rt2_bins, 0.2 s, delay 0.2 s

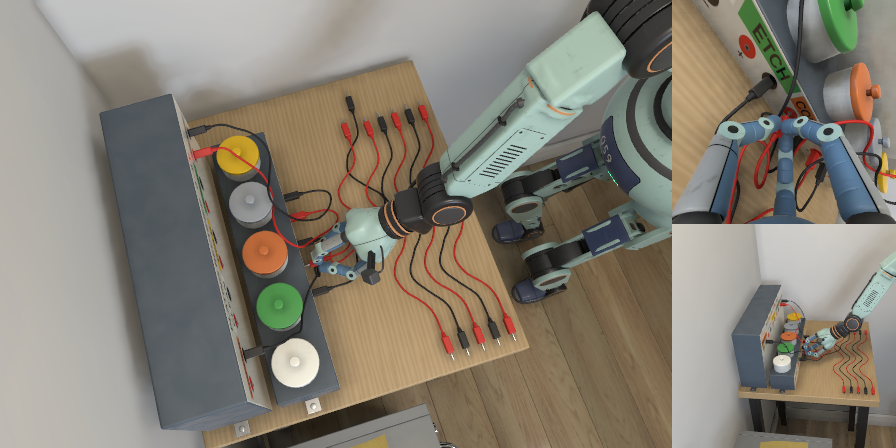R 649 101 48, 77 4 -63, 36 -85 39, 4, tips 0 -12 145, 4 2 142, -10 9 145. Camera 668 385 1026, -6 -33 -94, -97 22 -2

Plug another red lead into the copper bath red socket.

0 130 128 128 128 128 128 255 128 128 128 128 128 128 128 128 128
